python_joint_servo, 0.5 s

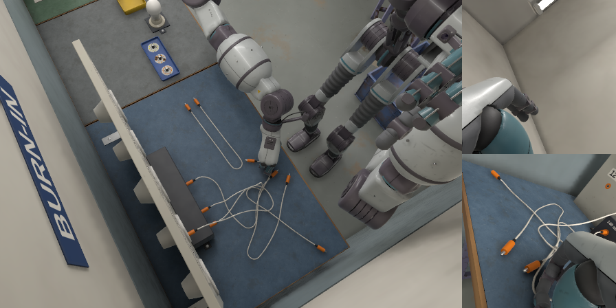R joints 88 38 -100 124 26 -61 65, 525 43 799, 0 0 -100, 80 60 0, 0, tips 25 53 134, 27 67 135, 9 56 79. L joints 93 15 5 128 18 -87 6, 640 270 1646, 96 -6 -27, -26 2 -96, 119, tips 21 14 152, 30 -130 154, 6 -130 154. Torso joints 481. Base. Camera 912 285 2021, -23 -27 -94, -79 62 2
right.servo_j([1.532, 0.659, -1.751, 2.160, 0.445, -1.068, 1.135])
right.gripper.move(0.000)
right.move_thumb(0.025, 0.053, 0.134)
right.move_index(0.027, 0.067, 0.135)
right.move_middle(0.009, 0.056, 0.079)
left.servo_j([1.626, 0.264, 0.089, 2.239, 0.318, -1.513, 0.109])
left.gripper.move(0.119)
left.move_thumb(0.021, 0.014, 0.152)
left.move_index(0.030, -0.130, 0.154)
left.move_middle(0.006, -0.130, 0.154)
torso.move(0.481)
base.move(0.000, 0.000, 0.000)

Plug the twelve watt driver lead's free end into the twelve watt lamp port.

right.servo_j([1.531, 0.659, -1.751, 2.161, 0.447, -1.069, 1.135])
right.move_thumb(0.025, 0.056, 0.129)
right.move_index(0.028, 0.062, 0.131)
right.move_middle(0.009, 0.056, 0.086)
left.move_thumb(0.021, 0.013, 0.152)
